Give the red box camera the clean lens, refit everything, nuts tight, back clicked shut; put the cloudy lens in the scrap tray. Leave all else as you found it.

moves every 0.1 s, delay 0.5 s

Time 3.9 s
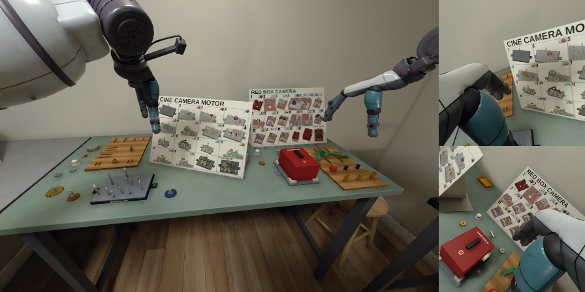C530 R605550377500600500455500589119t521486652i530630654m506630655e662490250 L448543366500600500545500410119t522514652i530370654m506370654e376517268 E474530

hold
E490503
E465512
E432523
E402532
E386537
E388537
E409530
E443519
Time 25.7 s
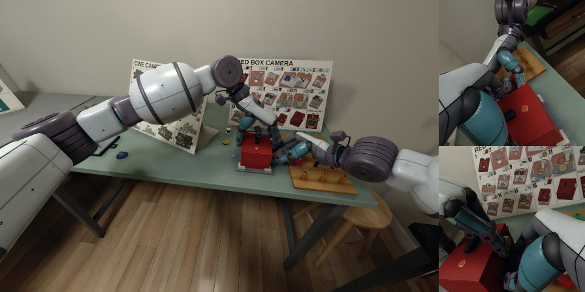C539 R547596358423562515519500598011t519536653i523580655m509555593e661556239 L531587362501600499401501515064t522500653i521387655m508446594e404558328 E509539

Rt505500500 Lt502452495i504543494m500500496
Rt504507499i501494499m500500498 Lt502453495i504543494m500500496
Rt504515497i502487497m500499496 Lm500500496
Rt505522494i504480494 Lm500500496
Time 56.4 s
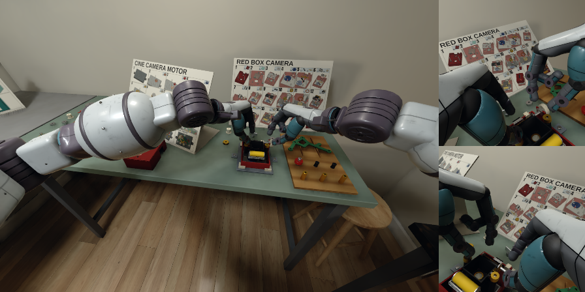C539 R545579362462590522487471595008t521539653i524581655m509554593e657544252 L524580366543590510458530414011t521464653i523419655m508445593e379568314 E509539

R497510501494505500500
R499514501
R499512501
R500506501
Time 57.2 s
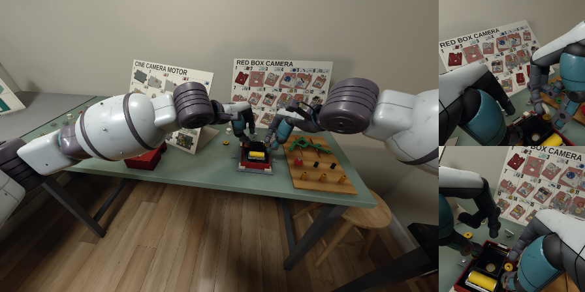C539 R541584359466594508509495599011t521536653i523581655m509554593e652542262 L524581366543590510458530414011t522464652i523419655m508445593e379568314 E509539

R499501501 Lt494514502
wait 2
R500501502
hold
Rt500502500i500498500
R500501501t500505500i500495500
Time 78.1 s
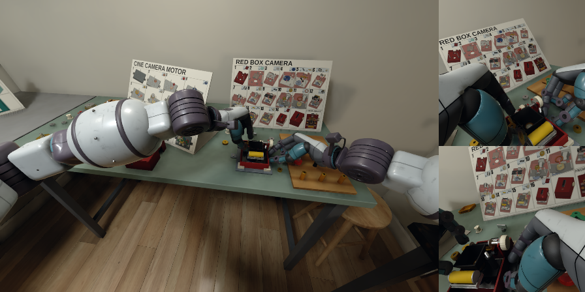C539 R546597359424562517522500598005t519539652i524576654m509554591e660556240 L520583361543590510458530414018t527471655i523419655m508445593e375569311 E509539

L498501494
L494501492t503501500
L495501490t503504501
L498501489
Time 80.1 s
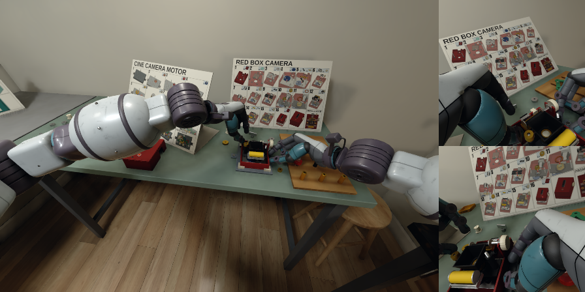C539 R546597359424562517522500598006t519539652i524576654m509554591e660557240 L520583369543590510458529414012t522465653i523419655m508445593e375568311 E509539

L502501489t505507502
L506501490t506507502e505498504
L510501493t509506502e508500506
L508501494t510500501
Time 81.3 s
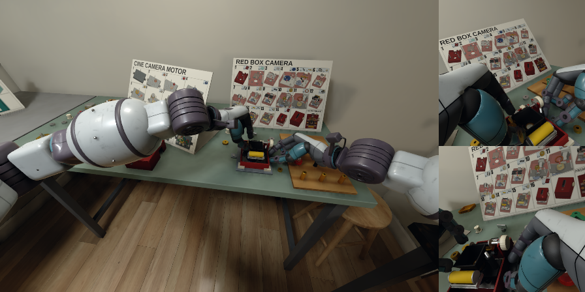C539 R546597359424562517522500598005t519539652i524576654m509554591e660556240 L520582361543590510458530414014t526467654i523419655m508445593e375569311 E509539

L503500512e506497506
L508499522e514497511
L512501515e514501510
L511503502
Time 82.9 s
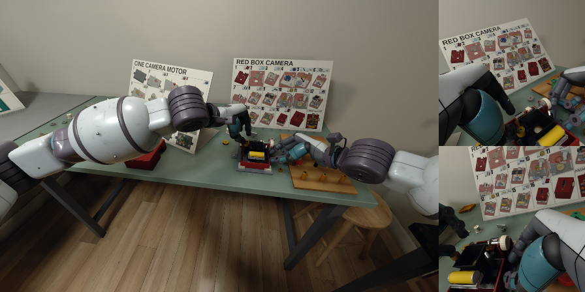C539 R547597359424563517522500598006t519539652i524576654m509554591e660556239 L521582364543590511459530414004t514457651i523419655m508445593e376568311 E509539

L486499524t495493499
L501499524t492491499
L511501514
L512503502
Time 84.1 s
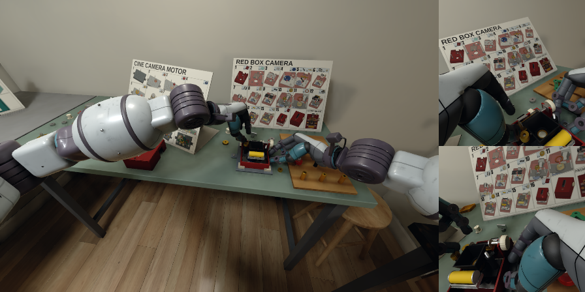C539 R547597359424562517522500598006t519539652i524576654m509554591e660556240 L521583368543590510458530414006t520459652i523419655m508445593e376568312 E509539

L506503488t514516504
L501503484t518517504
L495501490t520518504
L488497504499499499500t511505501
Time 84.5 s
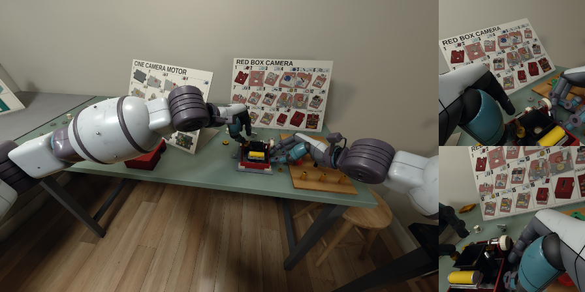C539 R547597359424563517522500598006t519539652i524576654m509554591e660556239 L521582365543590511459530414003t514456651i523419655m508445593e376568311 E509539

L485494510496496501500t497495500
L490495507493493502500t493491499
L498498502491491503500t493492499e512490511
L503501499490490504500t496495499
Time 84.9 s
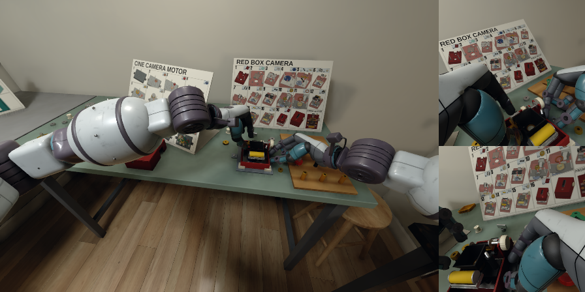C539 R547597359424562517522500598006t519539652i524576654m509554591e660556240 L522582360543590510458530414018t524471654i523419655m508445593e376568312 E509539

L504501498490490504500
L504502498491490503500
L502505499493493502500
L500508499496496502500
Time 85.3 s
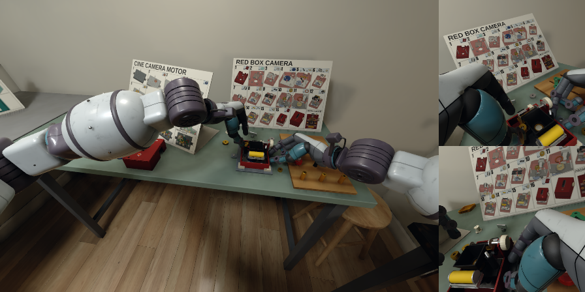C539 R547597359424562517522500598006t519539652i524576654m509554591e660556240 L518580363540591507464523410015t524467654i523419655m508445593e375566312 E509539

L499511500498498501500
L499512501
L498508501
hold
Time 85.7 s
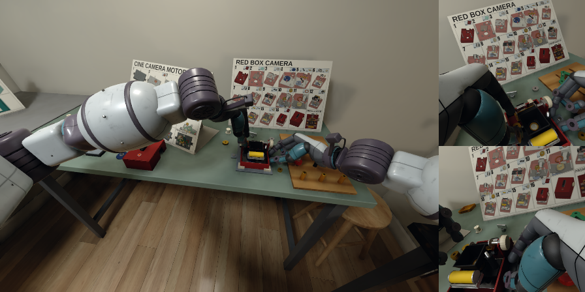C539 R547597359424562517522500598006t519539652i524576654m509554591e660557240 L520581362536593499477508403012t522464653i523419655m508445593e382564317 E509539

hold
hold
Lt500497500i501504500
Lt500496500i501505500
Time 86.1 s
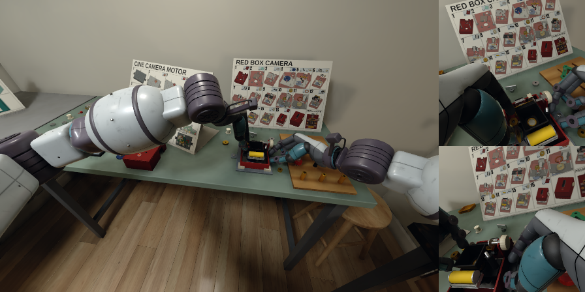C539 R547597359424562517522500598006t519539652i524576654m509554591e660557240 L520585361534594497479505402011t522464653i523419655m508445593e385566318 E509539

Lt500496500i501505500
Lt499495500i500505500
Lt499500500i500505500
Lt500501500i500505500
Lt500496499i500502499m500500499
Lt501491498i501505498m500500497
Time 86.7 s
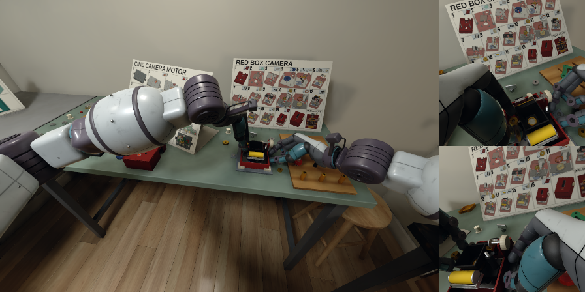C539 R547597359424562517522500598006t519539652i524576654m509554591e660557240 L520586361534594498479505402008t522462653i524422655m508445593e385566318 E509539

Lt501490498i501505498m500501496
Li501505498m500500496
Lt501491498i501507498m500500496
Lt500489497i501508497m500500496
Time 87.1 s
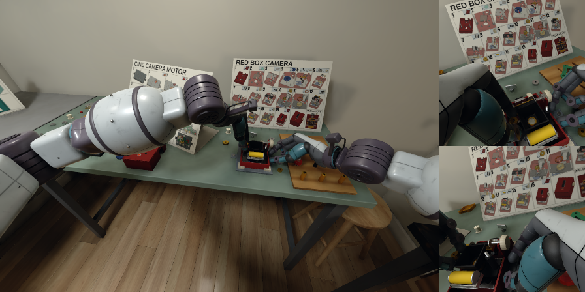C539 R547597359424562517522500598006t519539652i524576654m509554591e660557240 L520586361534594498479505402005t521462654i524428655m508445593e385566318 E509539

Lt501488496i502509497m500500496
Lt501486496i502510497m500500496
Lm500500496
Li501511496m500500496
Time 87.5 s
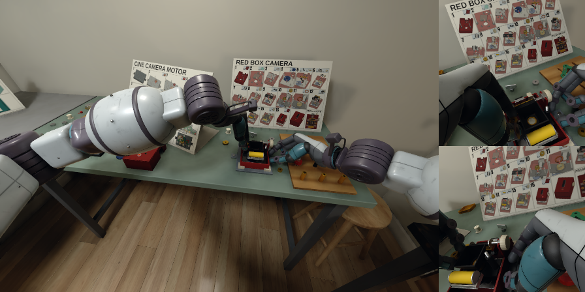C539 R547597359424562517522500598006t519539652i524576654m509554591e660557240 L520586361534594498479505402002t522460653i524429654m508445589e385566318 E509539

L498499501m500500496
L498498501
Lm500499498
hold
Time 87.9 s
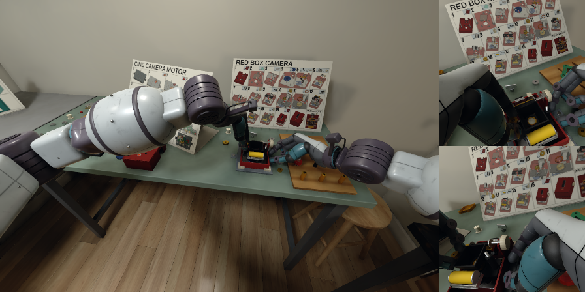C539 R547597359424562517522500598006t519539652i524576654m509554591e660557240 L520586361534594497479505402001t521459653i525429654m508445584e385566318 E509539

L498498501
hold
hold
L498497501
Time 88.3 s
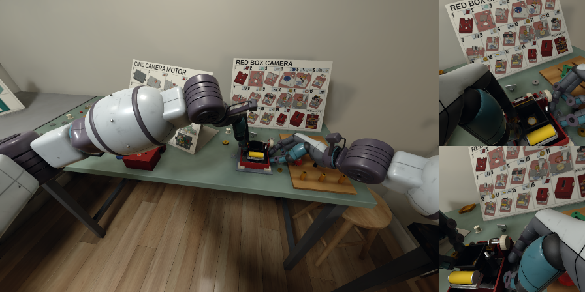C539 R547597359424562517522500598006t519539652i524576654m509554591e660557240 L520586361534594497479505402002t521459653i524429654m508445579e385566318 E509539

hold
L498496501
L498496501
L498496501t503486496i502510497
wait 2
Lt500495499i500499500
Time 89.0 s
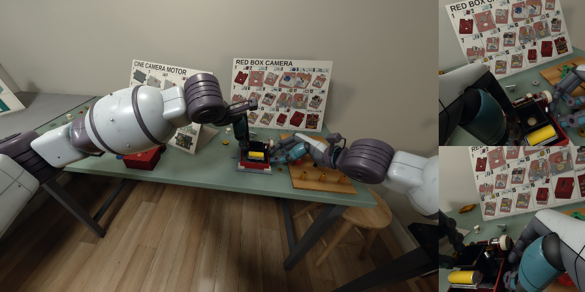C539 R547597359424562517522500598006t519539652i524576654m509554591e660556240 L520585361534594497479505402002t520459653i524429654m508444579e385566318 E509539

L498504502m500500501
L498501502t499499499i499498500m500500502e499496501
L498496501t499504500i499494501m500499504
L498494501t499510501i498488502m500501506
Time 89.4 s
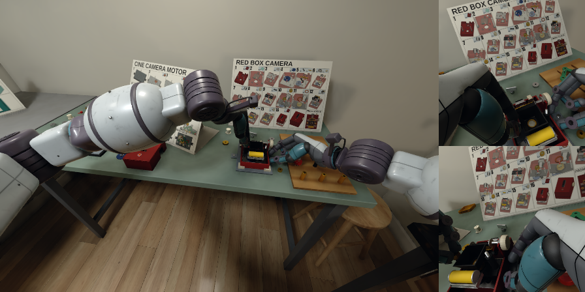C539 R547597359424562518522500598006t519539652i524577654m509554591e660557240 L520583361535594498479505402000t523453652i526436652m508444579e385565319 E509539

L498496500t499512502i498487502m500501507
hold
Lt500504501m500500503
Lm500500503
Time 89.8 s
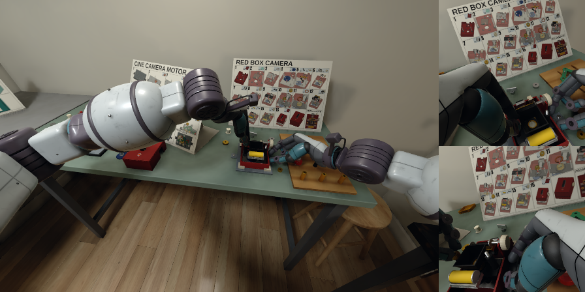C539 R547597359424562517522500598006t519539652i524576654m509554591e660556240 L520582361534594498480505402000t522452651i525434653m508444580e385564319 E509539

L498503501
L498507501m500500503
L498511501
L498511500m500500502
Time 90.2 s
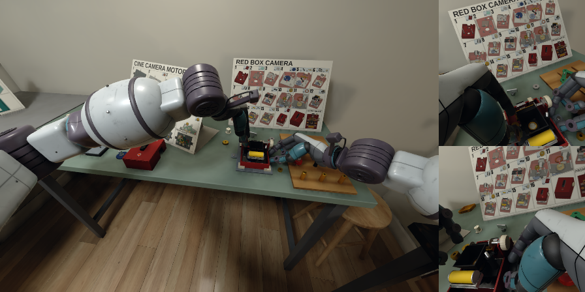C539 R547597359424562517522500598006t519539652i524576654m509554591e660556240 L520581361534594498479505402010t521464653i523421655m508445588e385563319 E509539

L498508500m500500502
L498504501
hold
hold
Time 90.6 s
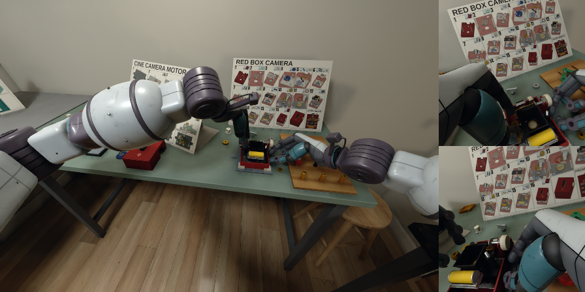C539 R547597359424562517522500598006t519539652i524576654m509554591e660556240 L520583361534594498479505402011t521464653i523420655m509445591e385563319 E509539

hold
Lt500496500i500503500
Lt500494500i500504500
Li501505500
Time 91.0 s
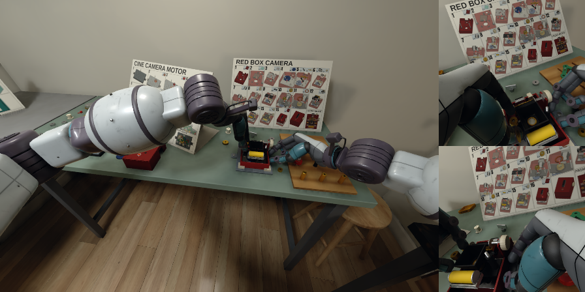C539 R547597359424562517522500598006t519539652i524576654m509554591e660556240 L520585361534594498479505402011t521464653i523420655m509445593e384565318 E509539

Lt500499500i501505500
Li501505500
Li500504500
Lt500497499i500501500
Lt500492498i500504498m500500498
Lt501488497i501507497m500501496
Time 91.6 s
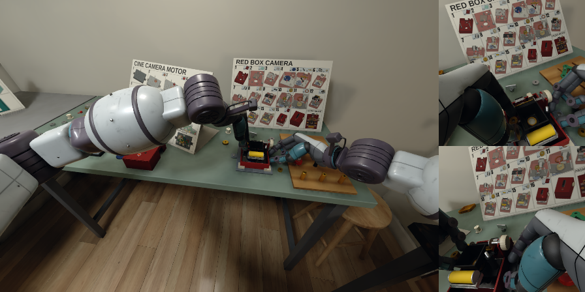C539 R547597359424562517522500598006t519539652i524576654m509554591e660556240 L520585361534594498479505402006t521461654i524424655m509445593e384565318 E509539

Lt501491498i501505498
Lt501491498i501505499m500500496
Lt501490497i501507498m500500496
Lt501488497i501508498m500500496
Lt501487496i501510496m500500496
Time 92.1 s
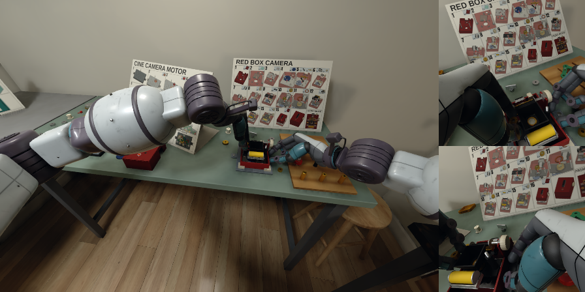C539 R547597359424562517522500598006t519539652i524576654m509554591e660556240 L520585361534594498479505402003t521460653i524428654m509445592e384565318 E509539

Lt502486496i502511496m500500496
Lm500500496
L498499501m500500496
L498498501
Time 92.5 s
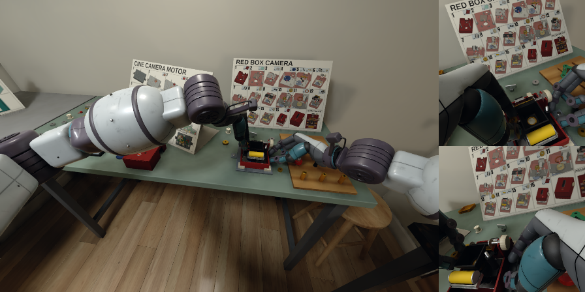C539 R547597359424562517522500598006t519539652i524576654m509554591e660556240 L520585361534594497479505402002t521459653i524429654m509446587e384565318 E509539

Lm500499497
hold
L498498501
hold
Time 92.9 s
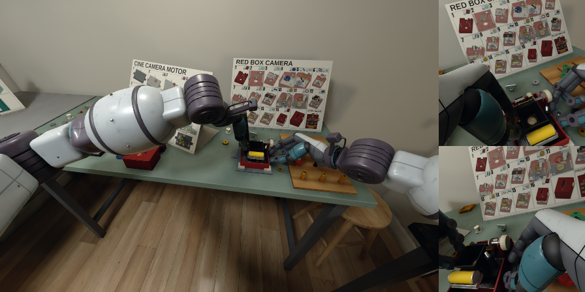C539 R547597359424562517522500598006t519539652i524576654m509554591e660556240 L520585361534594497479505402001t521459653i524429654m509446582e384565318 E509539

L498498501
L498497501
L498496501
L498496501
L498496501
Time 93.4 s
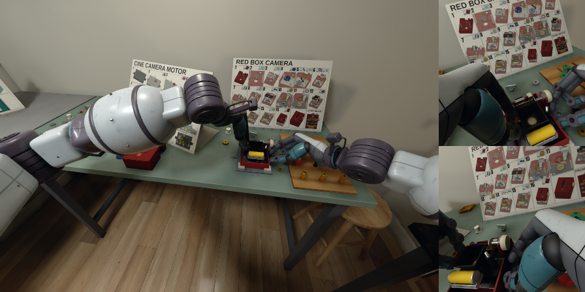C539 R547597359424562517522500598006t519539652i524576654m509554591e660556240 L520585361534594497479505402002t521459653i525429654m509445579e385565318 E509539

hold
hold
Lt501491498i500501500
Lt499498499i499499500m500500502
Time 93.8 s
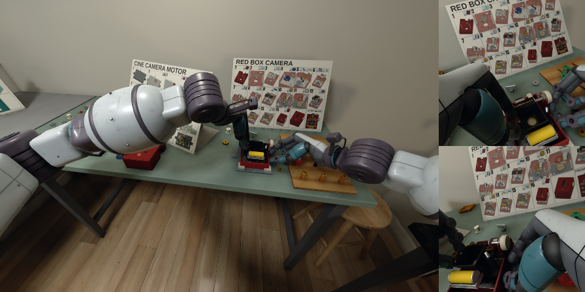C539 R547597359424562517522500598006t519539652i524576654m509554591e660556240 L520585361534594497479505402002t521459653i525429654m509445578e385565318 E509539

Lt499496499i500501500
L498502501i500501500m500500502
L498497501t499501500i499497501m500500502
L498493501t499508501i499490502m500501509
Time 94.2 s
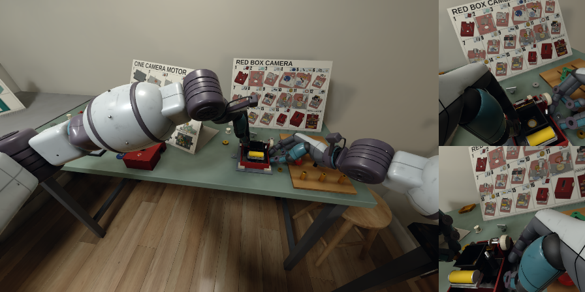C539 R547597359424562518522500598006t519539652i524577654m509554591e660557240 L520583361535594498479505402000t523452651i526435652m509445578e385565319 E509539

Lt499513502i498486502m500501507
hold
L498500501m500500503
L498500501
L498500501501501500500m500500503
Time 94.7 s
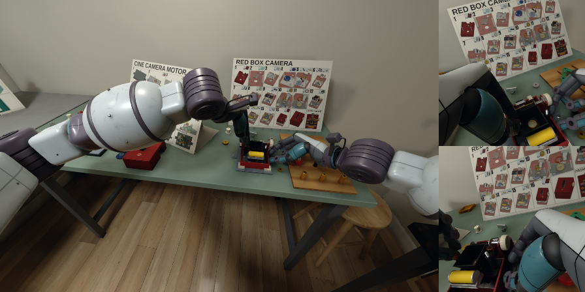C539 R547597359424562517522500598006t519539652i524576654m509554591e660556240 L520582361534594498479505402000t522452651i525434653m509445581e385564319 E509539

L496498501503503499500m500500503
L494497502506506498500e487498493
L492496503509509497500m500500502
L491496504511511496500
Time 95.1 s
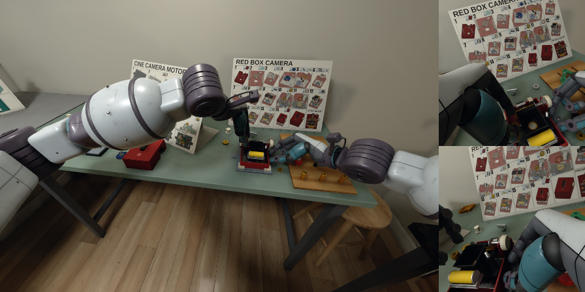C539 R547597359424562517522500598006t519539652i524576654m509554591e660556240 L520581361534594498479505402010t521464653i523420655m509446588e385563319 E509539

L491498504511512495500
L491500504510511495500
L493508503506507496500
L496513501502503498500
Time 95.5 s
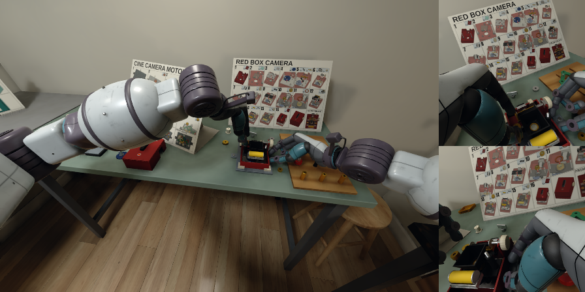C539 R547597359424562517522500598006t519539652i524576654m509554591e660556240 L519580362535594501475510404011t521465653i523420655m509446592e382563318 E509539

L498510501
L498503501500500499500
hold
hold
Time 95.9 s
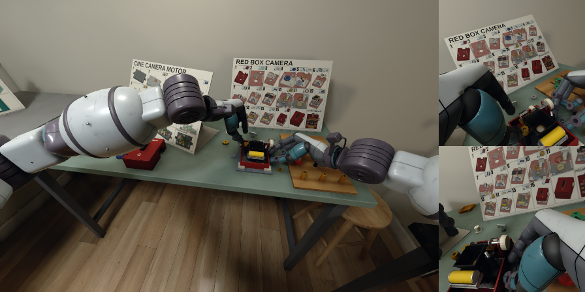C539 R547597359424562517522500598006t519539652i524576654m509554591e660556240 L517578364541591509460527412011t521465653i523420655m509446593e374565311 E509539

L503500512
L508500521e513498510
L512502515e514499510
L511504502
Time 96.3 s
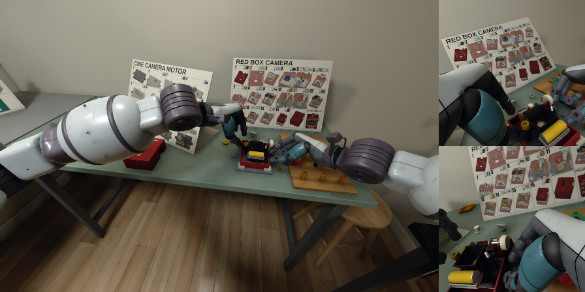C539 R546597359424562517522500598006t519539652i524576654m509554591e660556240 L516582364543590510458529414011t521465653i523420655m509446593e372567309 E509539

L503503495
L495502493
L494501491
L496500489t503506501
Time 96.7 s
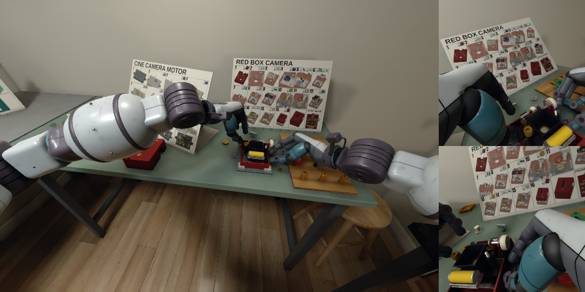C539 R547597359424562517522500598006t519539652i524576654m509554591e660556240 L519582368543590510458529414011t521465653i523420655m509446593e374567311 E509539

L500500489t504508502
L504501489t506510502
L508502491t507511503
L510502492t510512503
